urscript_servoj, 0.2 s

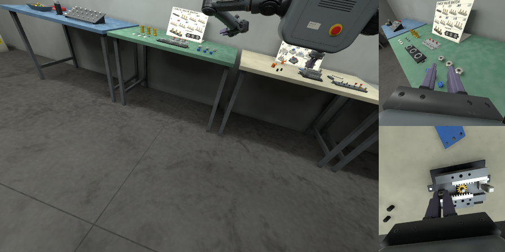R joints 100 42 -118 83 -66 8 -47, 561 -322 931, 6 1 -100, -3 -100 -1, 12. L joints 49 76 -77 124 19 -95 -108, 496 477 1040, 57 72 -38, 66 -69 -31, 29. Torso joints 438. Base. Camera -1075 378 1232, 77 11 -63, 26 -95 16
servoj([1.7399, 0.7365, -2.0679, 1.4544, -1.1564, 0.1354, -0.8197]) # right
rq_move(224) # right
servoj([0.8584, 1.3302, -1.3494, 2.1692, 0.3230, -1.6496, -1.8908]) # left
rq_move(177) # left
set_torso([0.438])
set_base([0.000, 0.000, 0.0000])

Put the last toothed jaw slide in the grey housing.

servoj([1.7446, 0.8165, -2.0581, 1.5833, -1.0913, 0.0083, -0.7792]) # right
rq_move(255) # right
servoj([0.8592, 1.3301, -1.3502, 2.1693, 0.3214, -1.6504, -1.8893]) # left
